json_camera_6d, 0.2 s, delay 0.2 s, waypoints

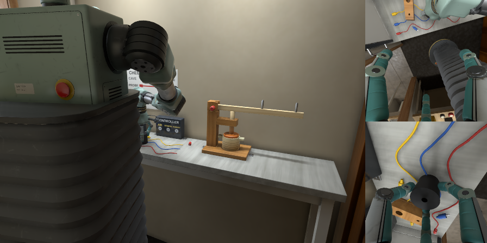R -223 78 1224, -4 88 47, -76 28 -59, 53, tips 0 -34 147, 31 18 147, -29 17 148. L -365 -207 1005, 1 96 28, 98 4 -17, 142, tips 0 82 147, 71 -41 147, -71 -41 147. Base. Camera 1296, -1 -96 -28
{"right": {"position": [-0.223, 0.078, 1.224], "rotation": [0.653, 0.378, -0.657, -0.756, 0.280, -0.591], "gripper": 0.053, "thumb": [0.000, -0.034, 0.147], "index": [0.031, 0.018, 0.147], "middle": [-0.029, 0.017, 0.148]}, "left": {"position": [-0.365, -0.207, 1.005], "rotation": [0.180, -0.272, 0.945, 0.984, 0.045, -0.175], "gripper": 0.142, "thumb": [0.000, 0.082, 0.147], "index": [0.071, -0.041, 0.147], "middle": [-0.071, -0.041, 0.147]}, "base": [0.000, 0.000, 0.000]}

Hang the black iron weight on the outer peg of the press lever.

{"right": {"position": [-0.223, 0.079, 1.224], "rotation": [0.654, 0.370, -0.659, -0.755, 0.282, -0.591], "gripper": 0.036, "thumb": [0.000, -0.005, 0.134], "index": [-0.004, -0.003, 0.127], "middle": [0.005, -0.002, 0.127]}, "left": {"position": [-0.365, -0.207, 1.005], "rotation": [0.180, -0.273, 0.945, 0.984, 0.045, -0.175], "gripper": 0.142, "thumb": [0.000, 0.082, 0.147], "index": [0.071, -0.041, 0.147], "middle": [-0.071, -0.041, 0.147]}, "base": [0.000, 0.000, 0.000]}
